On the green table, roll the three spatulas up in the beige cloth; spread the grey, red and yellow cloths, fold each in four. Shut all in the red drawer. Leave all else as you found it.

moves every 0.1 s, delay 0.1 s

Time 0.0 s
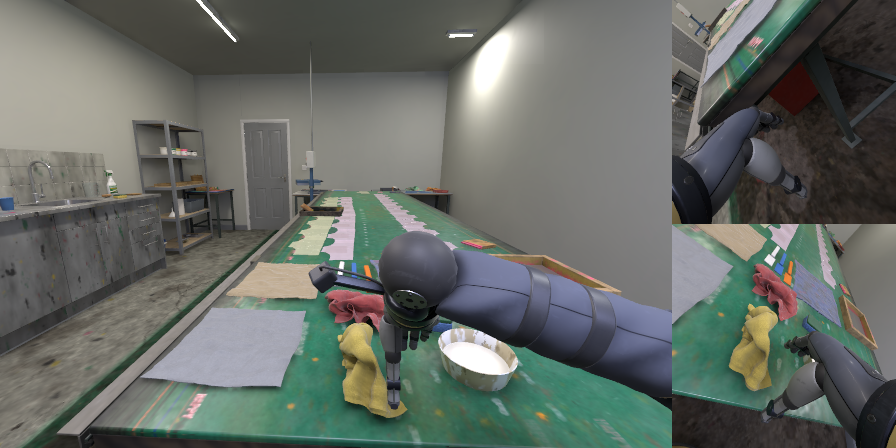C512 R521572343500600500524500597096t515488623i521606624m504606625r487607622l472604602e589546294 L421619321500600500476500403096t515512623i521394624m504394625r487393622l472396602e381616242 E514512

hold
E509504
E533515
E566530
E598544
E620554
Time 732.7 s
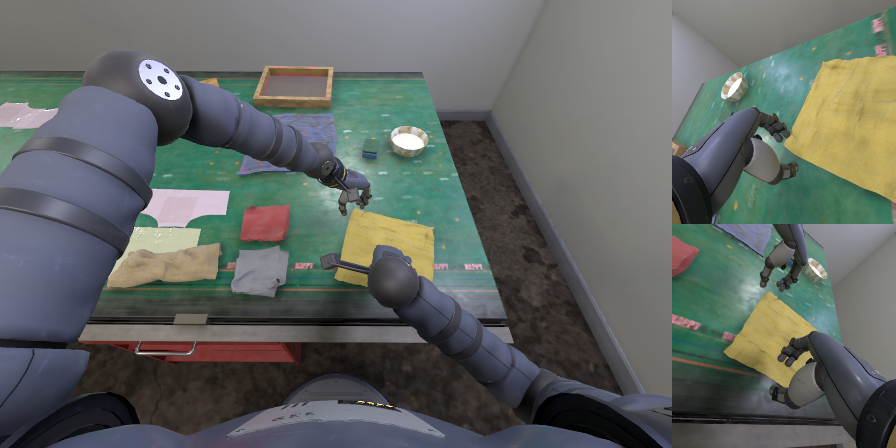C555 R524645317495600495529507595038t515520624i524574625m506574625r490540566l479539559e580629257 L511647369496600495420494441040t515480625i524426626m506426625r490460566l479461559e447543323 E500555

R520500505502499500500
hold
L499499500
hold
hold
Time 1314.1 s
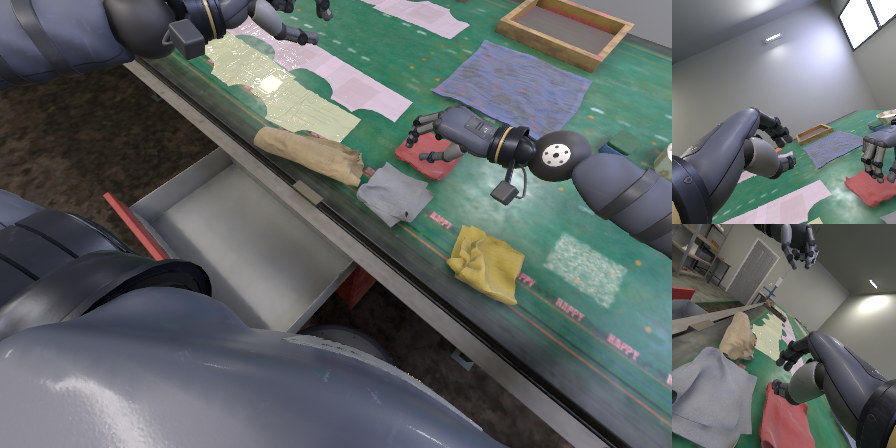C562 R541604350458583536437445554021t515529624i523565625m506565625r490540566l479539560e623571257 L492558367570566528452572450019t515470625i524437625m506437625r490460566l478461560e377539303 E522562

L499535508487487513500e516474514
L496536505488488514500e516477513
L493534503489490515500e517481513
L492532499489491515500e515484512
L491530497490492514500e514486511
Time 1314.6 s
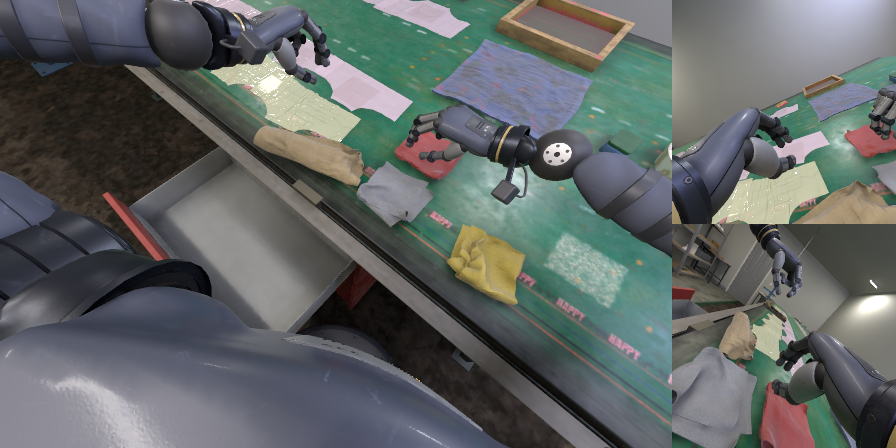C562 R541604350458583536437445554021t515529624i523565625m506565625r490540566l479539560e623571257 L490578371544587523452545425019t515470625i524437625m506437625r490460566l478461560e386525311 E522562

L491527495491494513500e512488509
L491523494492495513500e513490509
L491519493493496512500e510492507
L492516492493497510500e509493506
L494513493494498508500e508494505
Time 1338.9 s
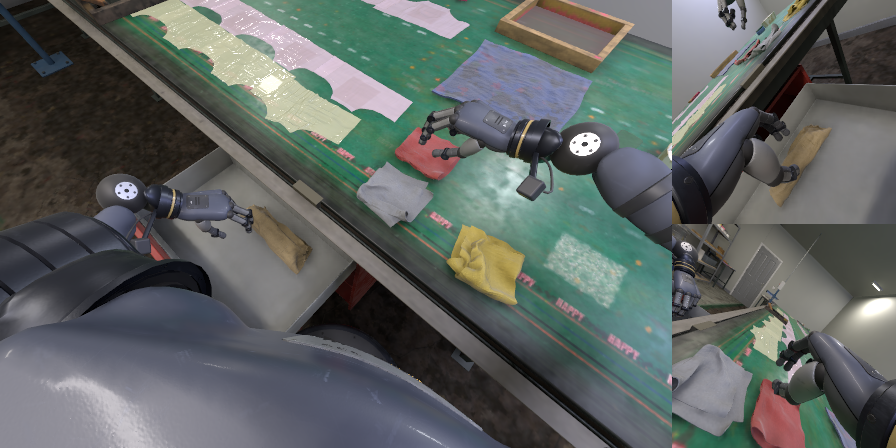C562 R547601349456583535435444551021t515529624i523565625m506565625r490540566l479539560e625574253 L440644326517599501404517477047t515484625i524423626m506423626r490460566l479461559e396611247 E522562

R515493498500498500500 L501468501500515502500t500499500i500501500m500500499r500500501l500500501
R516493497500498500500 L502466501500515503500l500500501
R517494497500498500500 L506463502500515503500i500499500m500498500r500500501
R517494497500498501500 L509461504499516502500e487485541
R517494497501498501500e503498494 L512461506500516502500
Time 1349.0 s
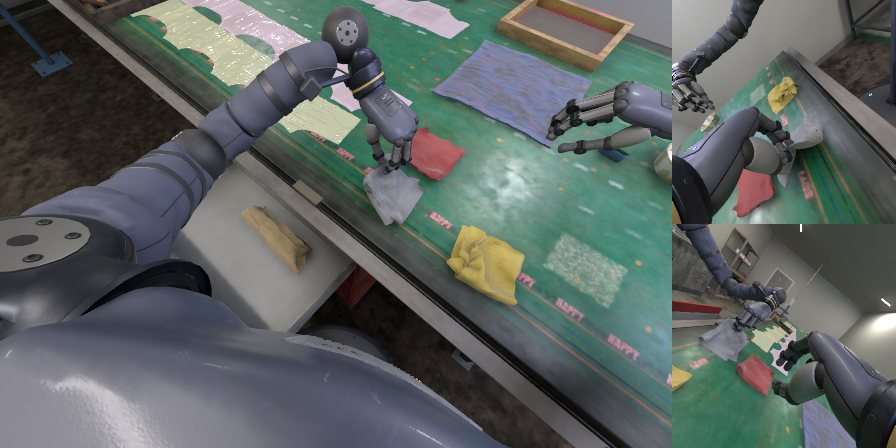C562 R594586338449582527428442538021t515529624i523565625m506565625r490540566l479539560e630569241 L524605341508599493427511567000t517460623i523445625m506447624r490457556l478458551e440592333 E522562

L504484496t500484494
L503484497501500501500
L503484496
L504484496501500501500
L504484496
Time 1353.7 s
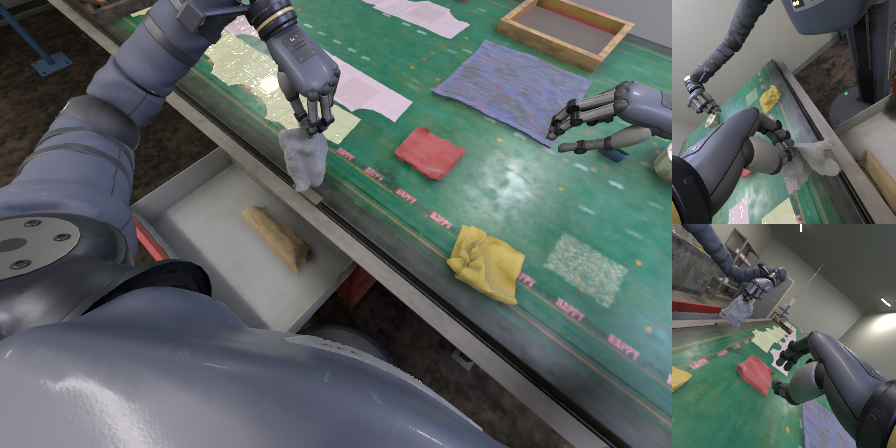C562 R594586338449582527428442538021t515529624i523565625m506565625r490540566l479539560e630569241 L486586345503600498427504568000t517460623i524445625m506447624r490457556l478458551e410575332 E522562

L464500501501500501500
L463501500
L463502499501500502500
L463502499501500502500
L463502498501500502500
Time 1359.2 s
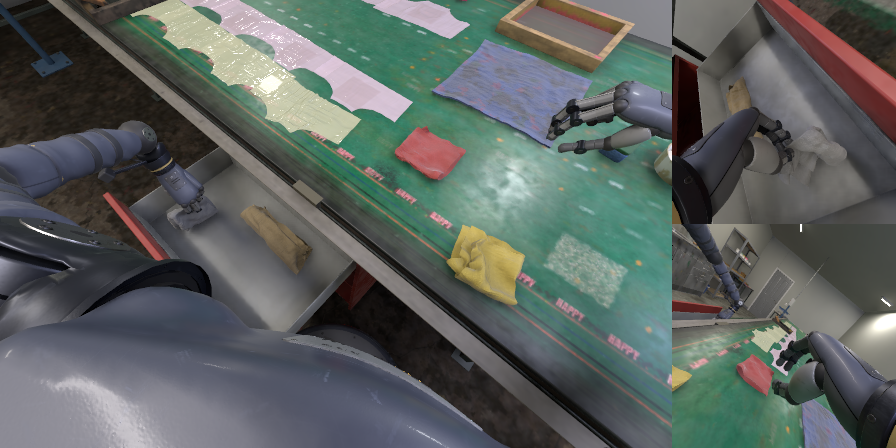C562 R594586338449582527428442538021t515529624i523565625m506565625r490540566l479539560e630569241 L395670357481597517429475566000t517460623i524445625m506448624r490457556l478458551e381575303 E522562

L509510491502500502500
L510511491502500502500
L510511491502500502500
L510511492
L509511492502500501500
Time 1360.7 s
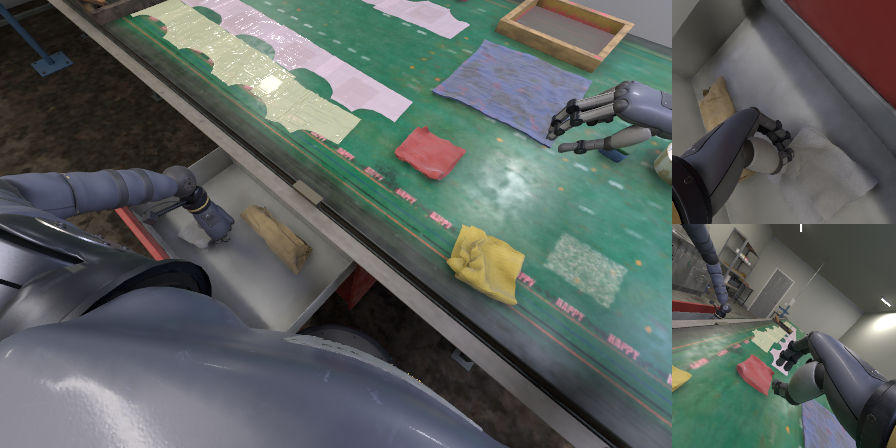C562 R594586338449582527428442538021t515529624i523565625m506565625r490540566l479539560e630569241 L410686343472593526432462563000t517460623i524445625m506448624r490457556l478458551e381579300 E522562

hold
L500500500
Li498509497
L501500499t499491496i498504498m500502498r500501502l500500501
L502501498t498503500i499495500m500493501r500502506l500501503
L503501497t498512501i500489500m500487501l501502507
L503501497t498514502i501489501m500487502
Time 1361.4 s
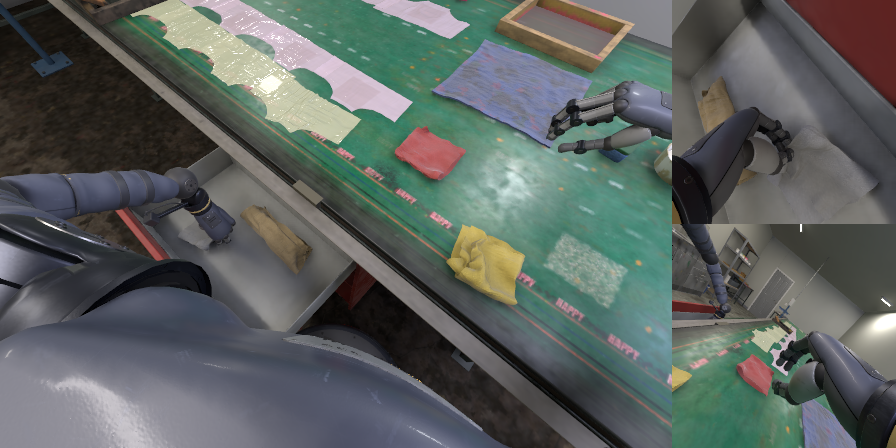C562 R594586338449582527428442538021t515529624i523565625m506565625r490540566l479539560e630569241 L411687342472593526432462563002t516460623i523443625m506444624r490459560l478459553e381579300 E522562

L503501497r500500502
L503501497t500504500i500498500r500500502l500500502
L503501497r500500502
L503501498r500500502
Lr500500502
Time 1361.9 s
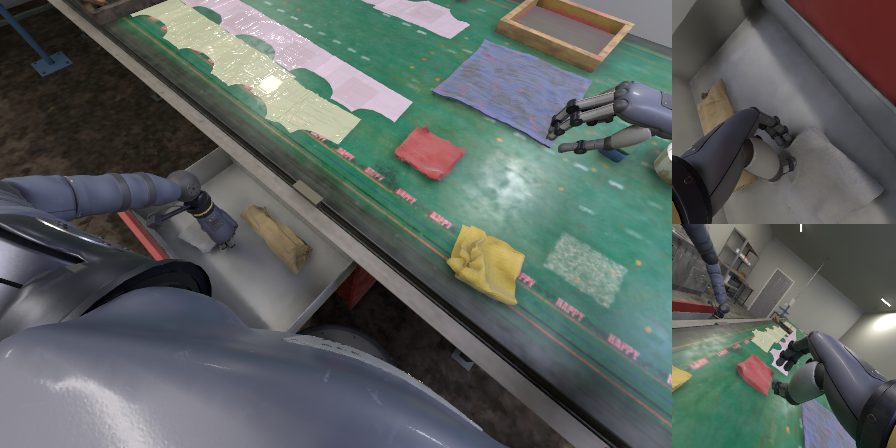C562 R594586338449582527428442538021t515529624i523565625m506565625r490540566l479539560e630569241 L412687341472593526432462563024t515473624i524434625m506433625r490459564l479461559e381579300 E522562

hold
hold
L504499496499500499500
L508499492499500498500
L509500490498500498500
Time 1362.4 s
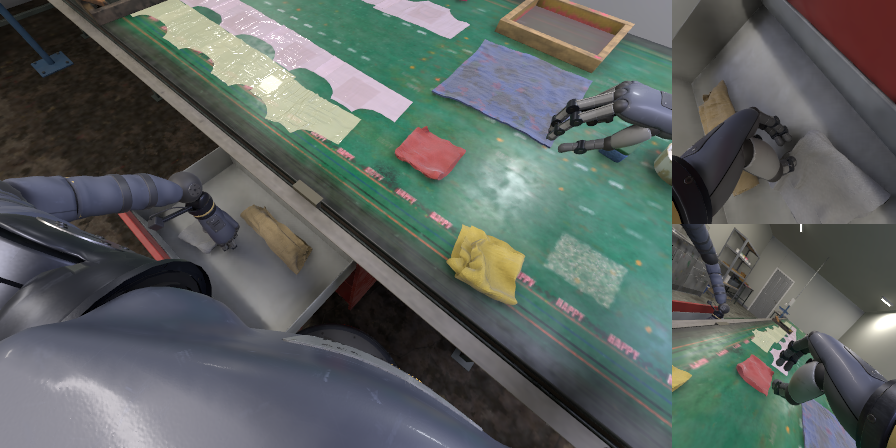C562 R594586338449582527428443538021t515529624i523565625m506565625r490540566l479539560e630569241 L414687339473593525432463563024t515473624i524434625m506433625r490459565l479460559e381579300 E522562

L509498491497500497500
L508491494497500496500
L505484498496500496500
L503480499496500495500
L501479501496500495500
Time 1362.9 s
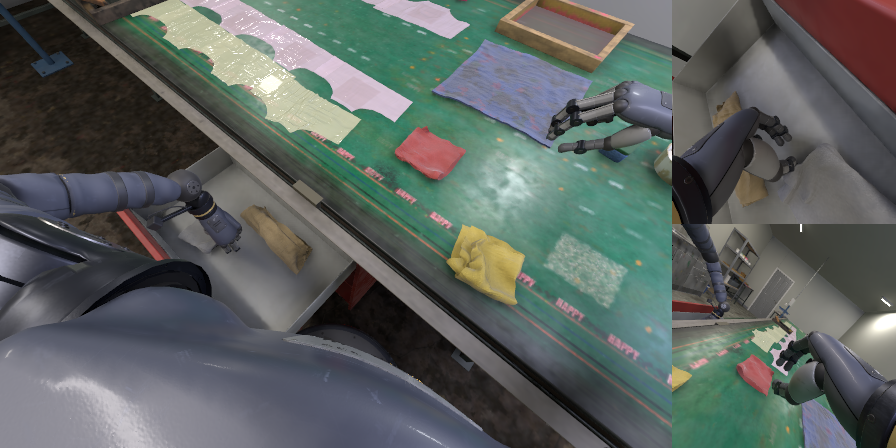C562 R594586338449582527428442538021t515529624i523565625m506565625r490540566l479539560e630569241 L418681336480596519429473565024t515473624i524434625m506433625r490459565l479460559e379575299 E522562

L501479502496500496500
L501480503497500497500
L502481502497500497500
L502481503497500497500
L502481504497500497500
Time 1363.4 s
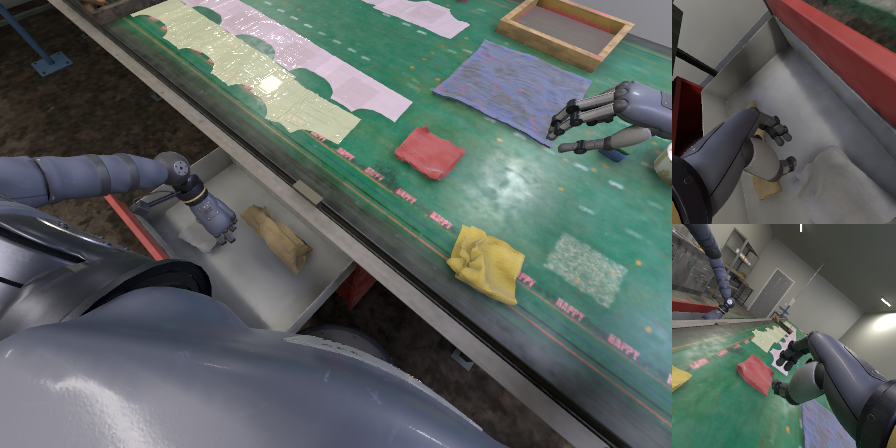C562 R594586338449582527428442538021t515529624i523565625m506565625r490540566l479539560e630569241 L419671337486598513428481567024t515473624i524434625m506433625r490459565l479460559e377570300 E522562

L502482504497500497500
L502485503498500498500
L502489502499500499500
L501494501499500499500
hold
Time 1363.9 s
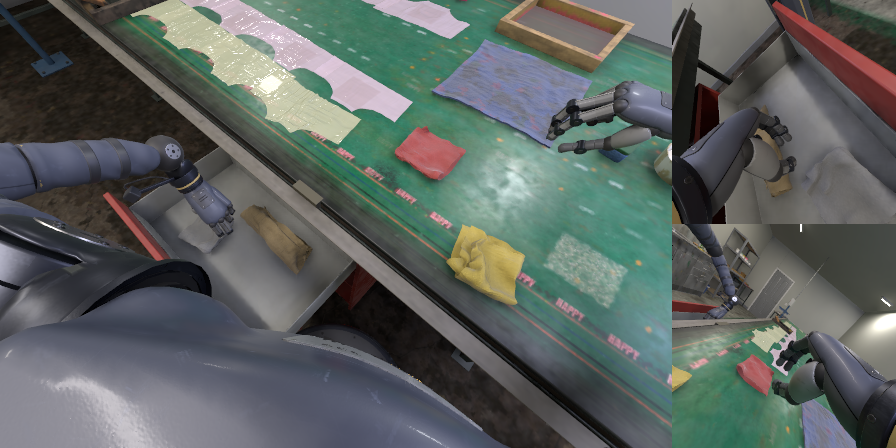C562 R594586338449582527428442538021t515529624i523565625m506565625r490540566l479539560e630569241 L421663338490599509427486567024t515473624i524434625m506433625r490459565l479460559e377566300 E522562

hold
L494501504501500501500t500505500i500495500m500495500
L487501508503500503500t500508500i500492500m500492500
L481502511504500504500
L477503512504500504500m500497500
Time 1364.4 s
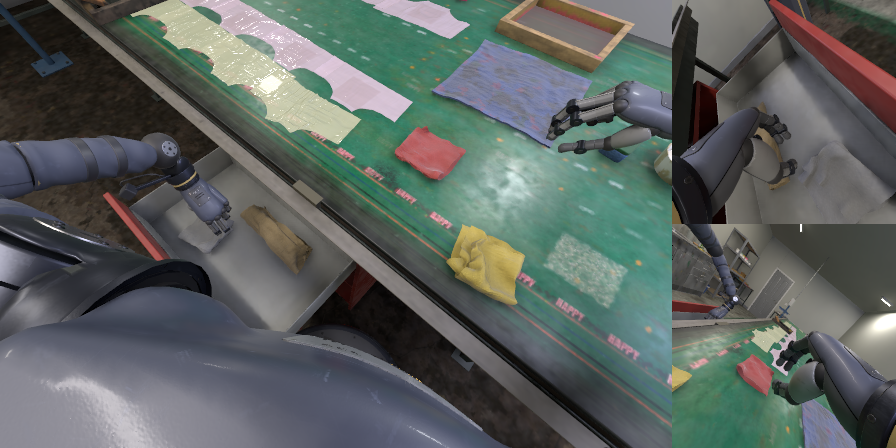C562 R594586338449582527428442538021t515529624i523565625m506565625r490540566l479539560e630569241 L417663341488599512428483567036t515478624i524428625m506427625r490459565l479460559e376566300 E522562

L476505513503500504500
L477506513503500505500
L479508512504500504500
L480509511503500503500
L480510511502500503500
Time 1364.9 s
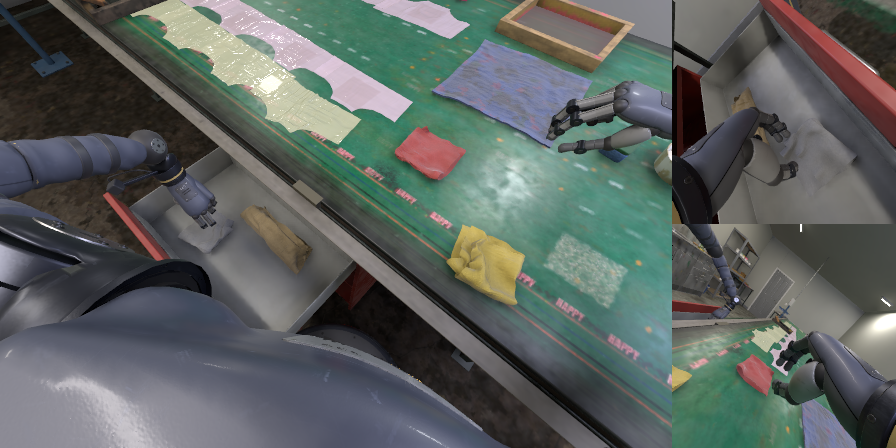C562 R594586338449582527428442538021t515529624i523565625m506565625r490540566l479539560e630569241 L404667348481596518429473565040t515480624i524426625m506426625r490459565l479460559e377566300 E522562

L481510511502500503500
L482511510502500502500
L483511510
L484513509
L484515509
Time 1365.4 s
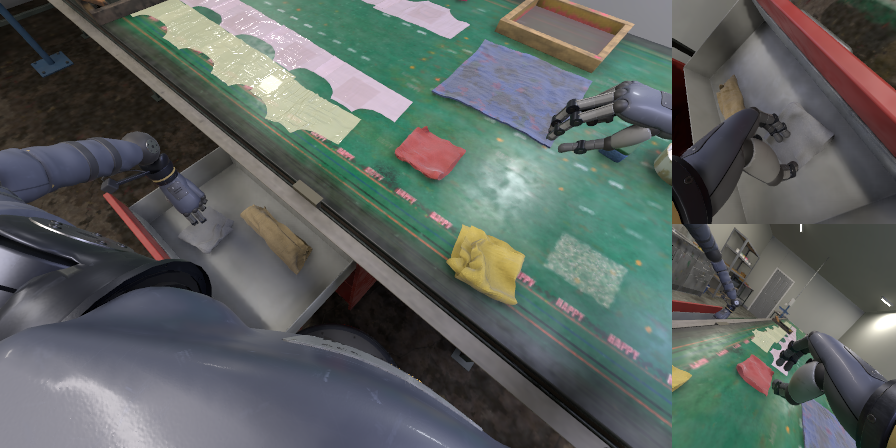C562 R594586338449582527428442538021t515529624i523565625m506565625r490540566l479539560e630569241 L394673354477595521430469565040t515480624i524426625m506426625r490459565l479460559e379572301 E522562

L486518509
L488521508
L490519505
L493514503
L496507501
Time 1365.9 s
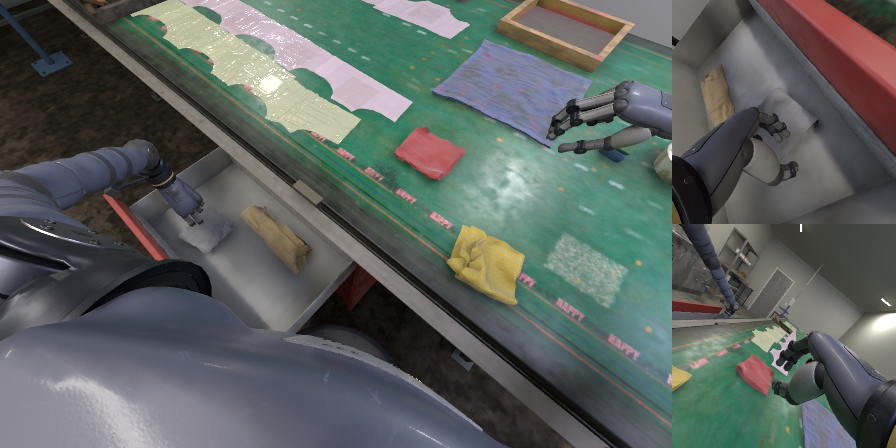C562 R594586337449582527428443538021t515529624i523565625m506565625r490540566l479539560e630569240 L387683358478595521430470565040t515480624i524426625m506426625r490459565l479460559e385583304 E522562

hold
L500500500
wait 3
L500500500
hold
L500501501
hold
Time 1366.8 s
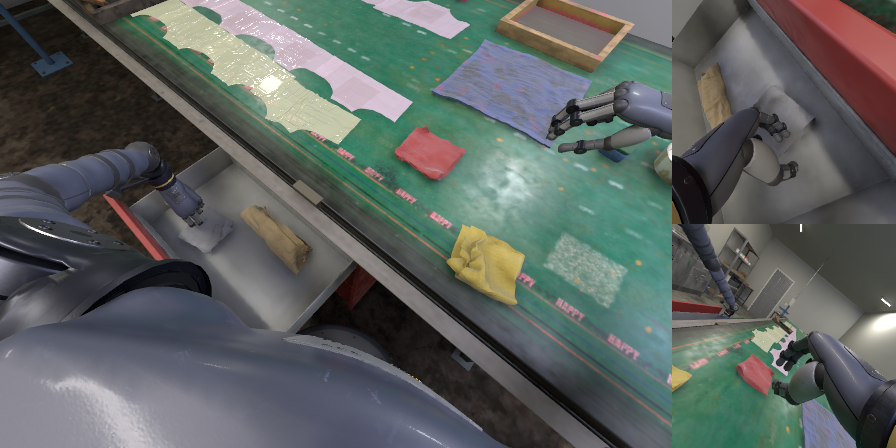C562 R594586338449582527428442538021t515529624i523565625m506565625r490540566l479539560e630569241 L386684358477595521430469565040t515480624i524426625m506426625r490459565l479460559e386585305 E522562

L500501500
hold
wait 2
L501500501
L502500502
L503500503
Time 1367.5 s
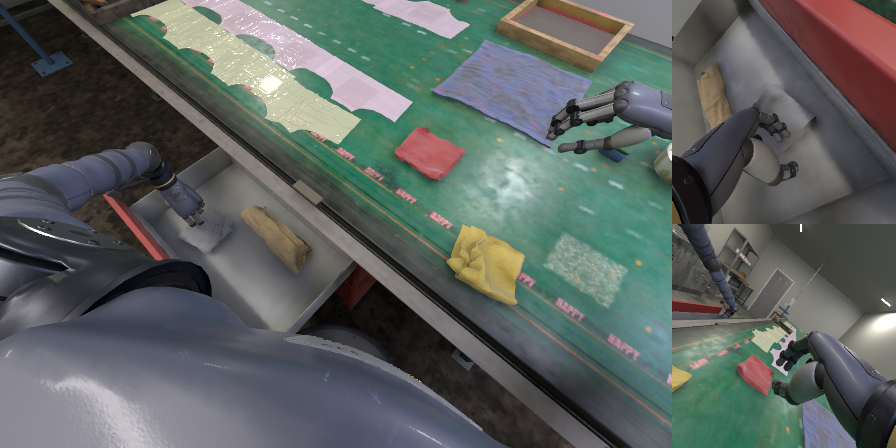C562 R594586338449582527428442538021t515529624i523565625m506565625r490540566l479539560e630569241 L386685359477595521430469565040t515480624i524426625m506426625r490459565l479460559e387585305 E522562

L504500504
L505500504
L505499504
L504499504
L504500504
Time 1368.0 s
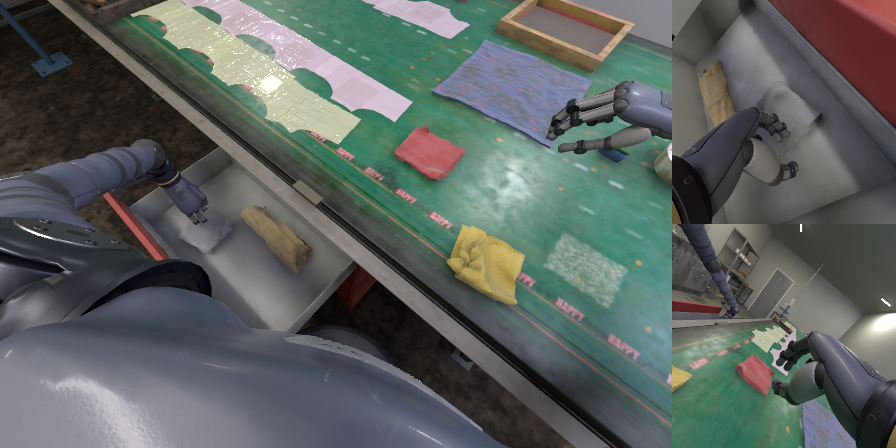C562 R594586338449582527428442538021t515529624i523565625m506565625r490540566l479539560e630569241 L389685361477595521430469565040t515480624i524426625m506426625r490459565l479460559e388586306 E522562

L505500504
L505500504501500500500
L503500503
L502500502
hold
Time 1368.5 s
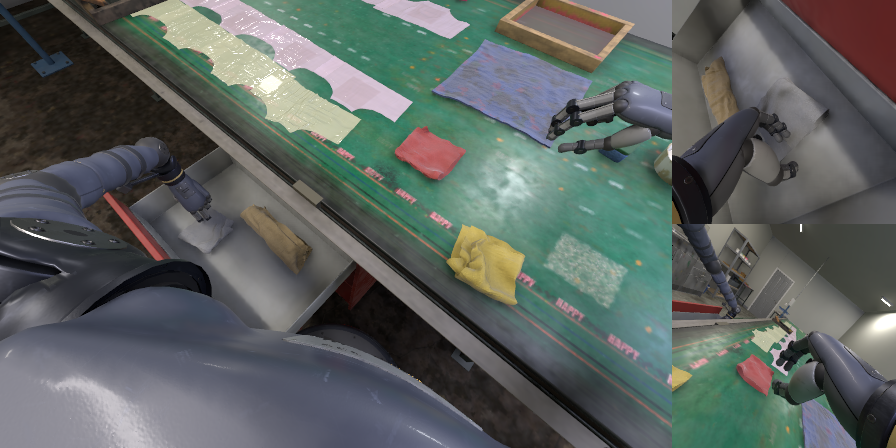C562 R594586338449582527428442538021t515529624i523565625m506565625r490540566l479539560e630569241 L391685363477595522430469564040t515480624i524426625m506426625r490459565l479460559e390587308 E522562

hold
hold
L500493500
L500485500
L501480499499499500500
L503478497
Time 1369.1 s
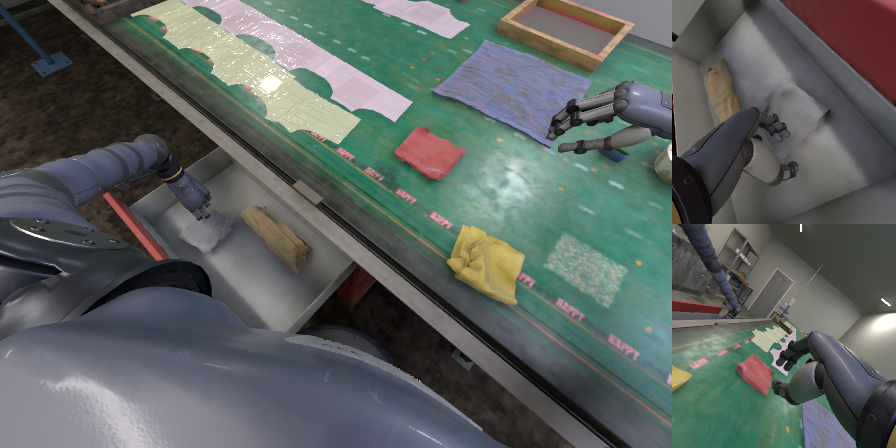C562 R594586338449582527428442538021t515529624i523565625m506565625r490540566l479539560e630569241 L391681363477595521430469564040t515480624i524426625m506426625r490459565l479460559e387583307 E522562

L506479496499500499500
L508481494499500498500
L511483491498500498500
L514484489497500497500
L517485486497500496500
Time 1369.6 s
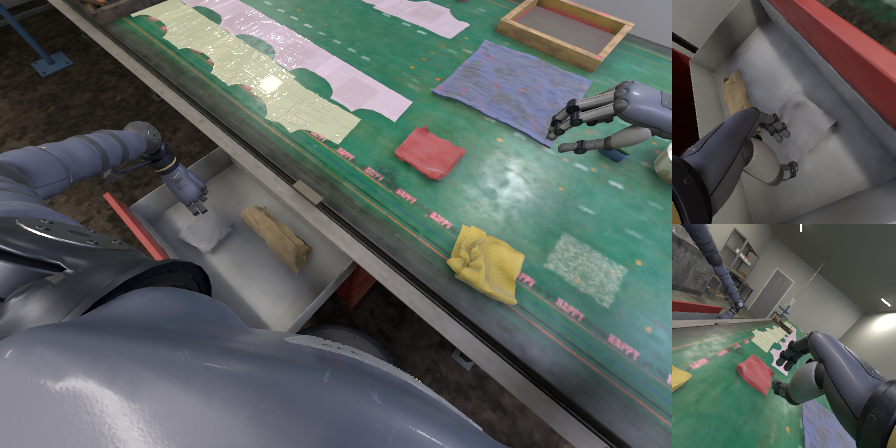C562 R594586338449582527428442538021t515529624i523565625m506565625r490540566l479539560e630569241 L395671360479596519429471565040t515480624i524426625m506426625r490459565l479460559e382576304 E522562

L520486484496500496500
L523489482496500496500
L525492481496500495500
L522495483496500495500
L517497487496500496500
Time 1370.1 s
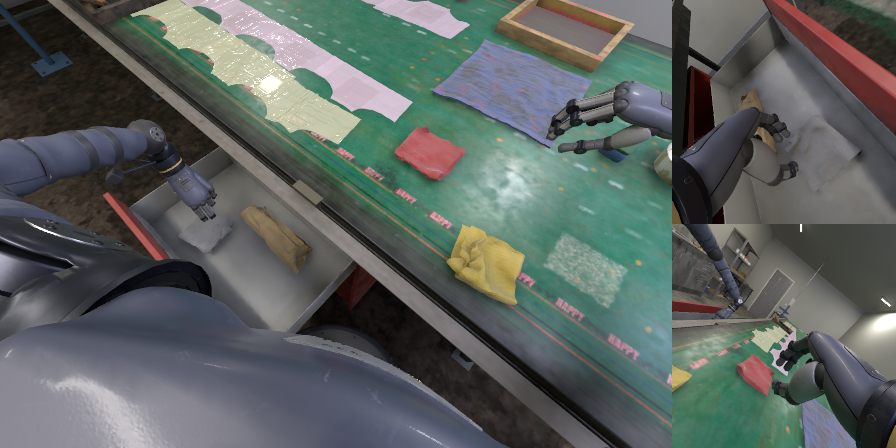C562 R594586338449582527428442538021t515529624i523565625m506565625r490540566l479539560e630569241 L407664351486598513428481566040t515480624i524426625m506426625r490459565l479460559e378570302 E522562

L509499492
hold
hold
hold
L494501503501500501500
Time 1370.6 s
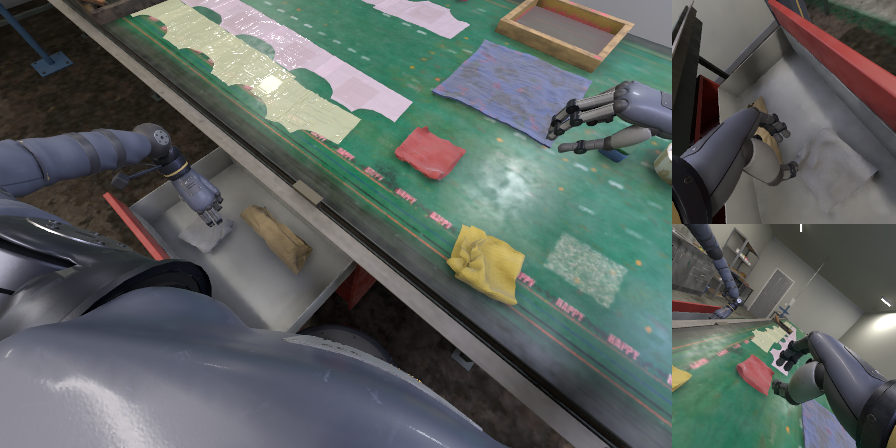C562 R594586338449582527428442538021t515529624i523565625m506565625r490540566l479539560e630569241 L411663347490599509427486567040t515480624i524426625m506426625r490459565l479460559e378569301 E522562

L487503506503500503500
L480506509504500505500
L476509510505500505500
L477512510505500505500
L478514509504500504500
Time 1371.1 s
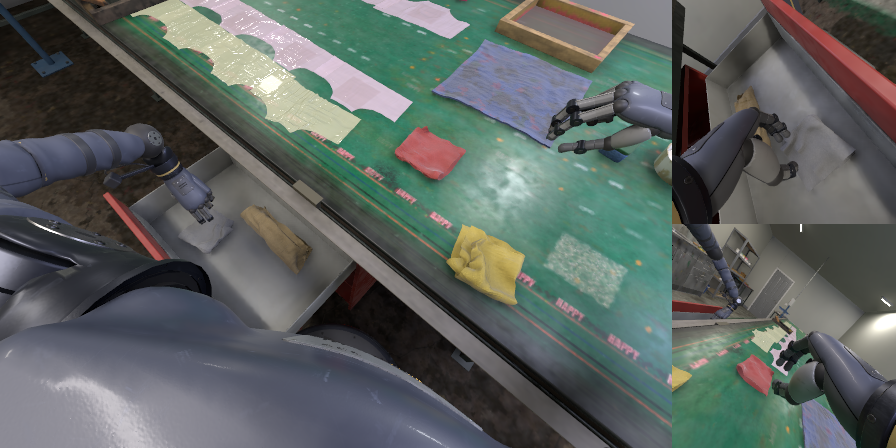C562 R594586338449582527428442538021t515529624i523565625m506565625r490540566l479539560e630569241 L402666351483597516428477566040t515480624i524426625m506426625r490459565l479460559e378569301 E522562

L480515509503500503500
L481516508503500503500
L483517507
L485517507501501502500
L487520507
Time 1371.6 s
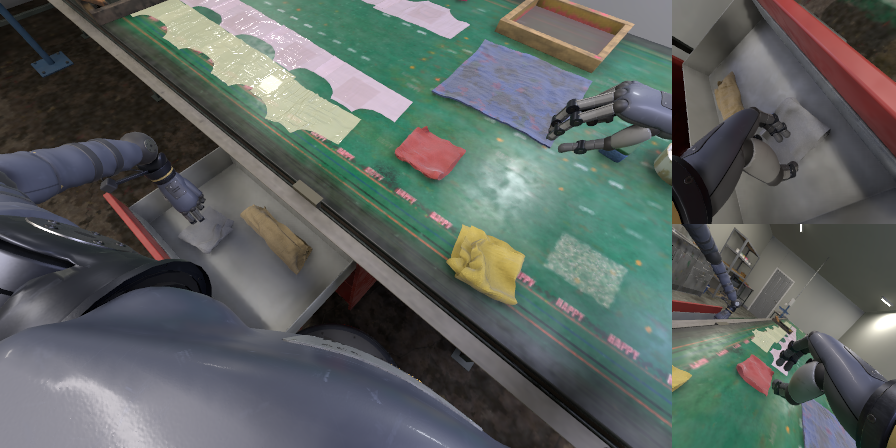C562 R594586338449582527428442538021t515529624i523565625m506565625r490540566l479539560e630569241 L391675356478595520429470564040t515480624i524426625m506426625r490459565l479460559e381575302 E522562

L489522506
L492520504
L494515502
L497508501
hold
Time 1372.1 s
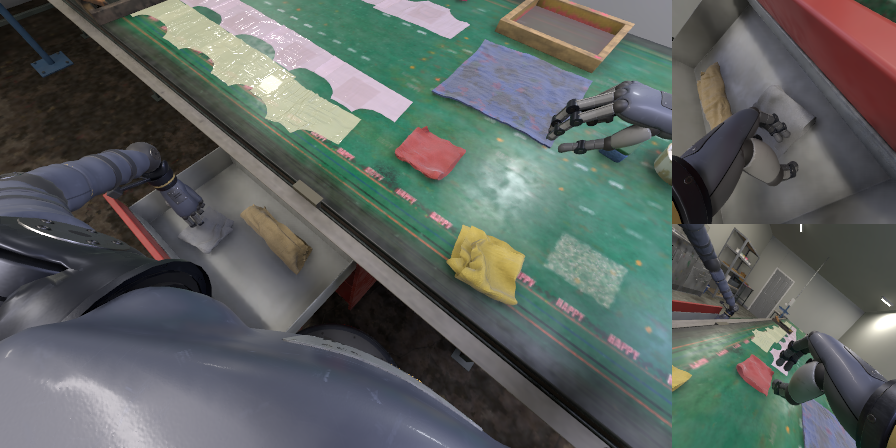C562 R594586337449582527428443538021t515529624i523565625m506565625r490540566l479539560e630569241 L386685358477595521430469565040t515480624i524426625m506426625r490459565l479460559e387585305 E522562

hold
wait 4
L500501500
hold
hold
L500500500
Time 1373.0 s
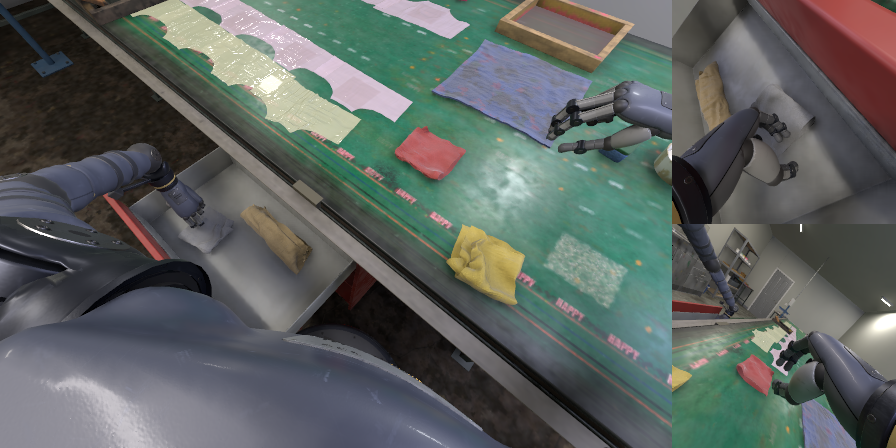C562 R594586338449582527428442538021t515529624i523565625m506565625r490540566l479539560e630569241 L386686359477595521430469565040t515480624i524426625m506426625r490459565l479460559e388586305 E522562

hold
L500501500
hold
L500501500
L499501501
hold
L500500500
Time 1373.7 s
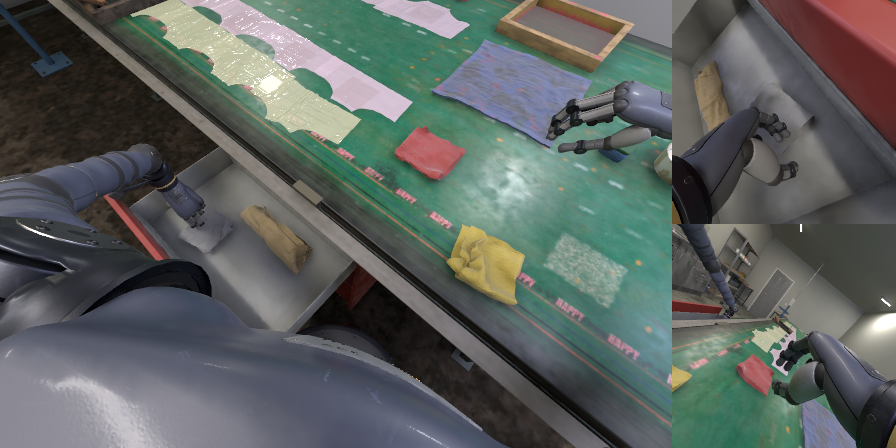C562 R594586338449582527428442538021t515529624i523565625m506565625r490540566l479539560e630569241 L386687359477595521430469565040t515480624i524426625m506426625r490459565l479460559e388587306 E522562

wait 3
L501500501
L502501502
L503501503
L504500503
L504500504501499500500
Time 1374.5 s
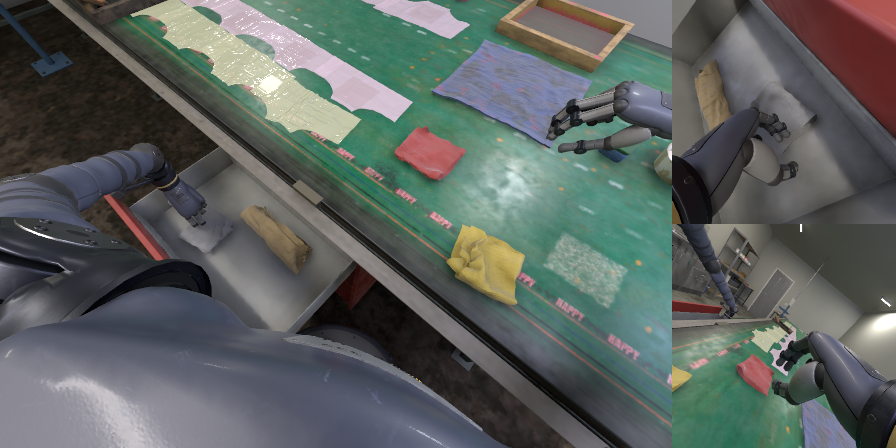C562 R594586338449582527428442538021t515529624i523565625m506565625r490540566l479539560e630569241 L387687360477595521430469565040t515480624i524426625m506426625r490459565l479460559e389587306 E522562

L504500504
L504500504
L504501504
L504501504
L504500503
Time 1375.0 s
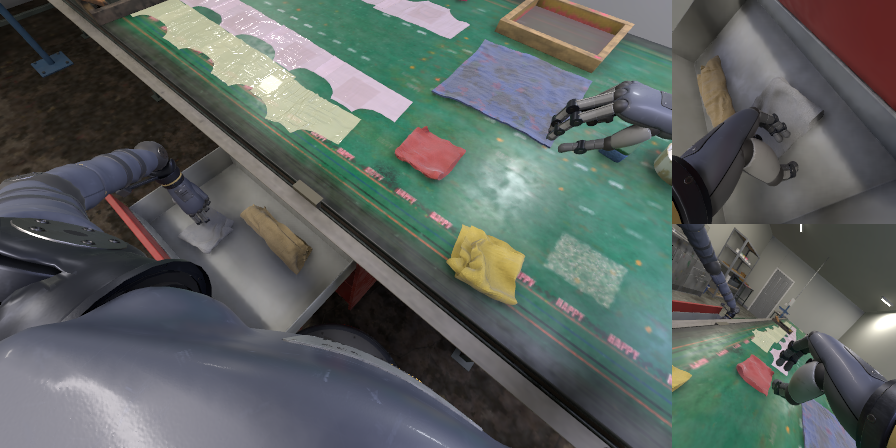C562 R594586338449582527428442538021t515529624i523565625m506565625r490540566l479539560e630569241 L389687362477595521430469564040t515480624i524426625m506426625r490459565l479460559e390588307 E522562

L504500503
L503501502
hold
L500500501
hold
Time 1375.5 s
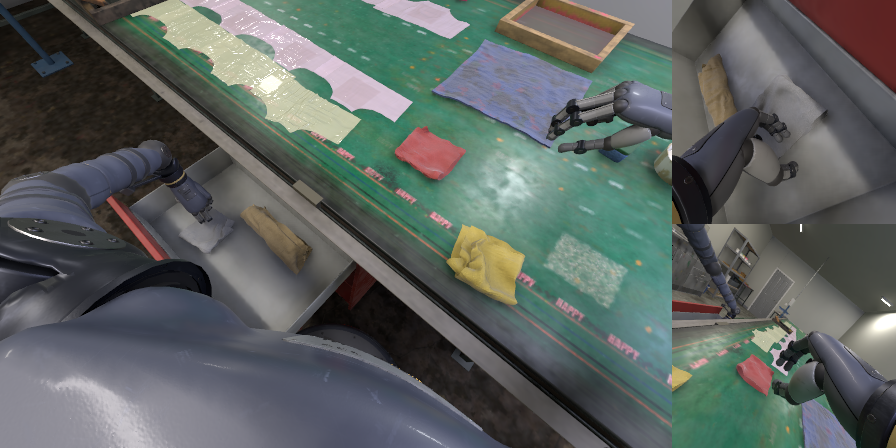C562 R594586338449582527428442538021t515529624i523565625m506565625r490540566l479539560e630569241 L391687363477595521430469564040t515480624i524426625m506426625r490459565l479460559e392589308 E522562

hold
L500494500
L501487499
L502481498499501500500
L503479497
